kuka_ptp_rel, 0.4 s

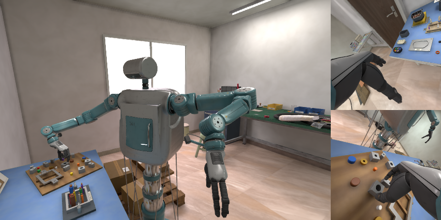R joints 6 63 -4 65 97 -98 -121, 285 -532 69, 0 0 -100, -16 99 0, 32, tips 15 15 125, 15 79 125, 6 44 75. L joints 50 104 -58 124 57 -57 68, 373 499 248, 0 0 -100, -86 -50 0, 96, tips 15 12 123, 21 -106 124, 4 -106 125. Torso joints 424. Base. Camera 821 598 606, -85 -50 -19, -50 86 -2

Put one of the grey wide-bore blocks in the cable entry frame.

R: PTP_REL {A1 3.05, A2 -2.82, A3 -2.85, A4 -4.74, A5 -2.94, A6 0.82, A7 -3.63}
R: GRIP(31.8)
